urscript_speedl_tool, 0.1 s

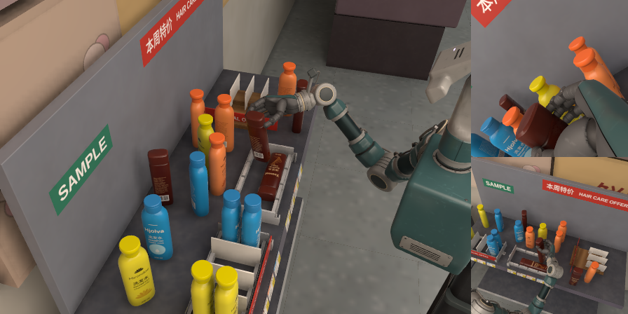R 78 766 1050, -58 25 -78, -80 2 60, 49, tips 16 19 124, 20 82 125, 4 83 125, -13 82 121, -27 79 109. Base. Camera 975, 1 65 76, 100 -1 0

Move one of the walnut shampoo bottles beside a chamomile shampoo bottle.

speedl(in_tool([0.020, 0.055, 0.056, -1.03, 0.02, 0.64]), a=5)
rq_move(164)
set_thumb([0.000, 0.000, 0.000])
set_index([0.000, 0.000, 0.000])
set_middle([0.000, 0.000, 0.000])
set_ring([0.000, 0.000, 0.000])
set_little([0.000, 0.000, 0.000])
set_base([0.000, 0.000, 0.00])
